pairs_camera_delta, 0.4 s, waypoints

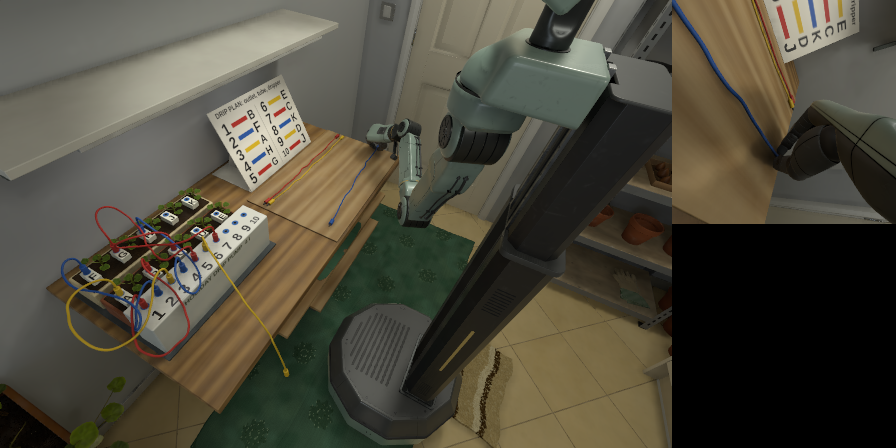R 182 -342 1446, 12 18 98, -87 -45 19, 0, tips 20 45 149, 22 68 150, 8 52 90, -13 49 80. Base. Camera 1613, 9 -69 -72

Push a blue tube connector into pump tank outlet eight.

position x=+17 y=-22 z=+25 rotation rx=-0.4 ry=-0.1 rz=+0.7 thumb thumb_x=+0 thumb_y=+0 thumb_z=+0 index index_x=+0 index_y=+1 index_z=+0 middle middle_x=+0 middle_y=+0 middle_z=+1 ring ring_x=+0 ring_y=+0 ring_z=+1 | base forward=+0 left=+0 turn_left=+0.0
